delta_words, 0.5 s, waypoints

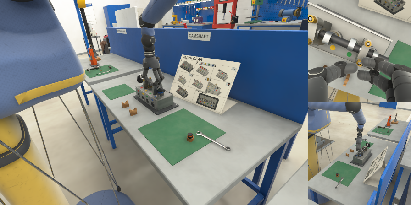R -44 387 953, 0 100 0, 79 0 -62, 2, tips 0 -16 159, 15 13 161, -15 5 157. Camera 539, -5 47 88, 100 10 0

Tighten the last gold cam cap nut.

R left 3 down 1 away 7 cw 56 close 2t500507496i500491496m500499500
